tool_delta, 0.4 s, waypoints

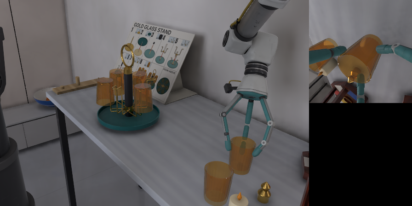R 235 423 639, -21 83 -52, 96 28 5, 61, tips 0 -35 199, 33 19 199, -32 19 199. Base. Camera 482, 0 41 91, 100 -1 0

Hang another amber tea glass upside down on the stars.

R492490483501503495484t500516497i479488495m521487495 B500500500
